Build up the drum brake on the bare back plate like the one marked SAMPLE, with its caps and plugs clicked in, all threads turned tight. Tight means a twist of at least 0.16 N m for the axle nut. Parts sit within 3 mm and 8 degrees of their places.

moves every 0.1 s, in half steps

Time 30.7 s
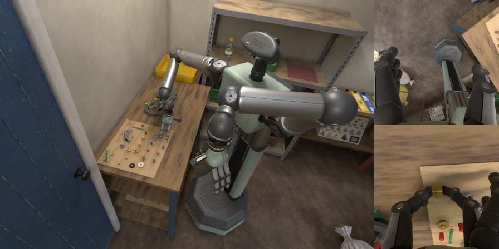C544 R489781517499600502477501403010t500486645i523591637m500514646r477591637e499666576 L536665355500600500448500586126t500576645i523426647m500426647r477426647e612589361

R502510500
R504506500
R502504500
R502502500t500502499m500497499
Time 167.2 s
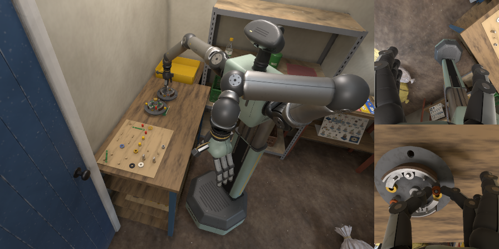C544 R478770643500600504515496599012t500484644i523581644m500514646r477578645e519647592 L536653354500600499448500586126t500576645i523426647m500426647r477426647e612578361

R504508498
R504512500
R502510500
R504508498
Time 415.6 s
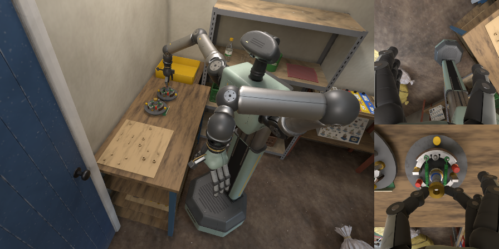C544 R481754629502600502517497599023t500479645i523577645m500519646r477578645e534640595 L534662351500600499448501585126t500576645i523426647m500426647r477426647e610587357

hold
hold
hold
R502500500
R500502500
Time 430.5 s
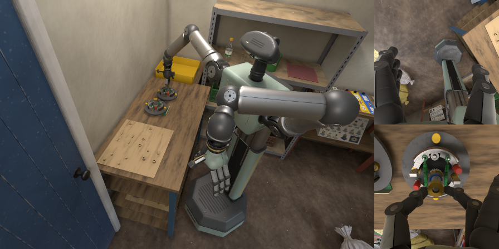C544 R481759629503600502517497598025t500476645i523599632m500519646r477602630e520632587 L534662351500600499448501585126t500576645i523426647m500426647r477426647e610587357

R502498500500508502500t500513496i500495504m500481492r500494505
R502498500500548502500t500514495i500494505m500480492r500494505
R502498500500594500500i500494505r500494505
R502498500500614500500i500493505r500493505
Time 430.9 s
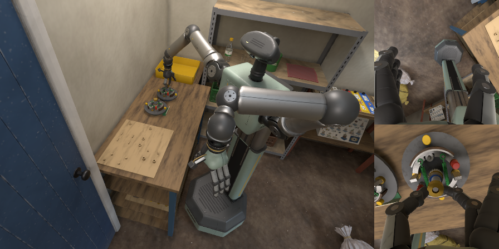C544 R481759629502600502541498591022t500478644i523595636m500518646r477596635e522633589 L534662351500600500448500585126t500576645i523426647m500426647r477426647e610587357

R502498502502616500500e523518516
R502498504502616500500
R502498504502616500500i500497502r500496502
R504498504502618500500i500497502r500496503
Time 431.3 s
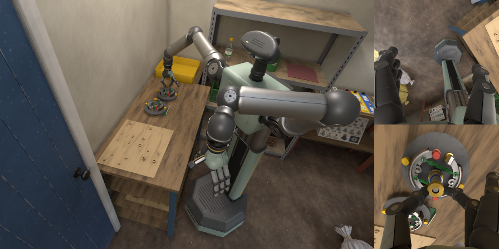C544 R481759629501600501599499515022t500478644i523589640m500518646r477589640e527636592 L534662350500600500448500585126t500576645i523426647m500426647r477426647e610587357

R504498506502618498500r500495503
R506498506500618498500e519520511
R506498506502616500500i500500499r500500499
R508498505502616500500i500501499r500500499
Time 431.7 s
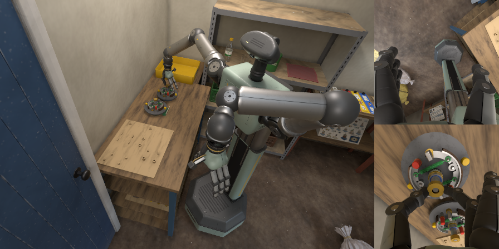C544 R481759629500600500574500433022t500478644i523586642m500518646r477584643e531639594 L534662351500600500448500585126t500576645i523426647m500426647r477426647e610587357

R510498505502618498500t500513496i500499500r500498501
R510498505500616498500i500496502r500495503e517524509
R510498503500616498500e519524509
R512498503502618498500i500495502r500497501e515524507
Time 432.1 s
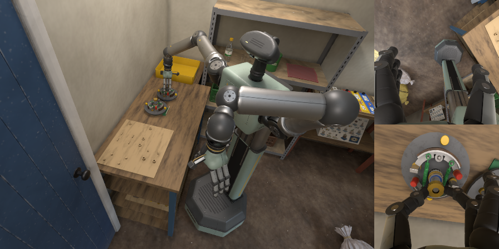C544 R480759629499600501494501400022t500478644i523583643m500518646r477581644e535644596 L534662351500600500448501585126t500576645i523426647m500426647r477426647e610587357

R512498501502616498500e517522507
R512498499500618498500i500496502e512526505
R510498499500618498500i500497501r500498501e510528505
R510498499500616498500
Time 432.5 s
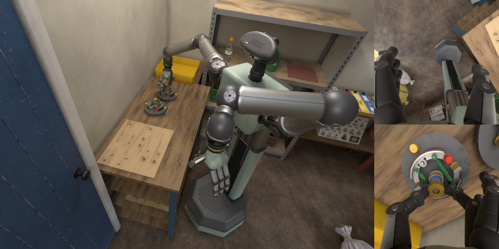C544 R481759630500600502419501442022t500478644i523579645m500518646r477579644e539649597 L534662351500600499448501585126t500576645i523426647m500426647r477426647e610588358

R510498497500616498500
R508498497500618498500
R506498496500614500500
R504498496500616500500e504530502
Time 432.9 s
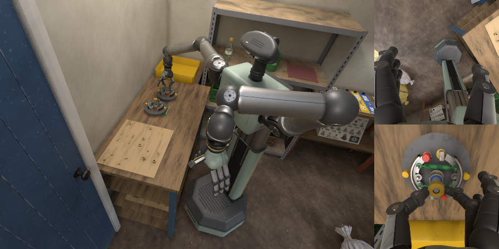C544 R481759630501600503401500515022t500479644i523577645m500519646r477578645e541654598 L534662351500600499448501585126t500576645i523426647m500426647r477426647e610588357

R504498496500610500500
R502498496500566500500
R502498496500524500500
hold
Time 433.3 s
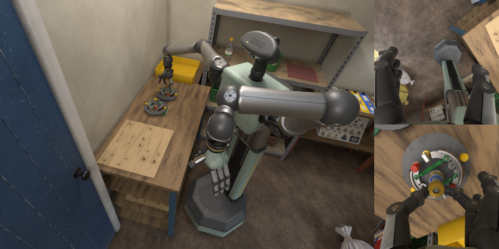C544 R482759630501600503430499571022t500479644i523577645m500519646r477578645e541657598 L534662351500600499448501585126t500576645i523426647m500426647r477426647e610587357

hold
R502498498500500500500
hold
R502498498
hold
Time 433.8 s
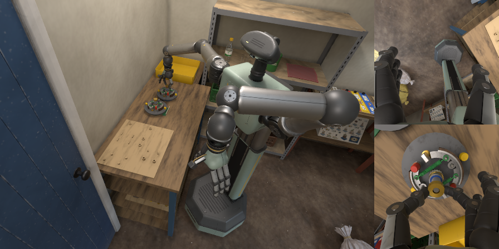C544 R482759630501600503430499572022t500479644i523577645m500519646r477578645e541657598 L534662351500600499448501585126t500576645i523426647m500426647r477426647e610587357

Rt500510496m500482493
Rt500504499m500492498
Rt500499500m500500501
Rm500501500
Rt500499500
Rt500499500m500500499
Rt500498500i500502499m500502500r500502499
Rt500497500m500502500
Rt500498500
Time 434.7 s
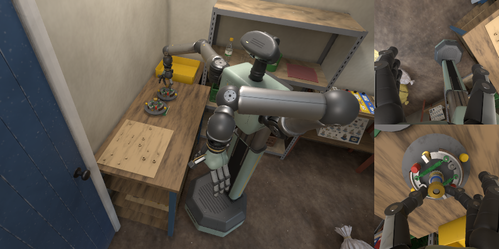C544 R481759629501600503430499571029t500475645i523579644m500522646r477579645e541657598 L534662351500600499448501585126t500576645i523426647m500426647r477426647e610587357

Rt500499500i500509495m500502500r500509495
R504496500500496500500i500516491r500514492
R502496498500458500500r500518488
R502498496498412500500i500511493m500501500r500515490
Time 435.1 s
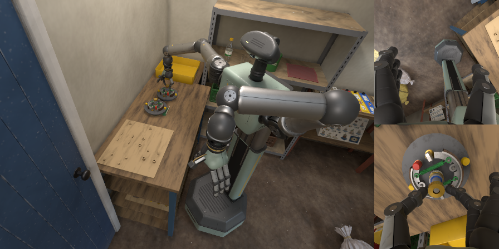C544 R481759629501600503416499554031t500475645i523593637m500524646r477593636e541656598 L534662351500600499448501585126t500576645i523426647m500426647r477426647e610587357

R502498496498390500500i500509494r500511492
R504498498500384500500i500508494r500506495
R504498500500382500500i500506495e492478501
R504498500500384500500t500499500r500501499
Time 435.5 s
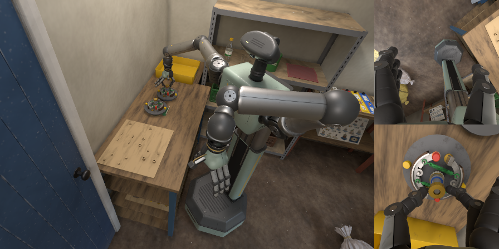C544 R481759629501600502405501469032t500475645i523600631m500524647r477599632e539651598 L534662351500600499448501585126t500576645i523426647m500426647r477426647e610587357

R504498500500384500500i500503498r500504496
R504498500500384500500r500504496
R504498500500384502500r500504496
R504498500500384502500i500501499e488484495
